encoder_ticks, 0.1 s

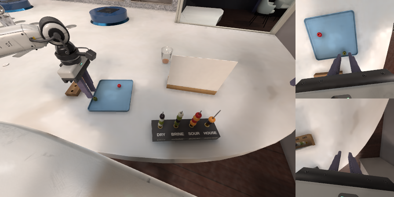R joints -66 147 60 42 115 -94 -162, 599 -395 177, 0 0 -100, -24 -97 0, 30. L joints 109 81 -107 115 -87 90 -37, 378 393 66, 0 0 -100, -95 -33 0, 31. Torso joints 400. Base. Head 20 51. Camera 142 26 444, 60 22 -77, 34 -94 0
1295,3715,2735,2522,3353,974,202,30,3291,2967,829,3358,1064,3075,1625,31,400,0,0,2048,2274,2624

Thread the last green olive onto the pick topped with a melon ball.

1295,3716,2735,2521,3353,974,202,30,3282,2964,826,3356,1058,3064,1626,31,400,0,0,2048,2274,2624
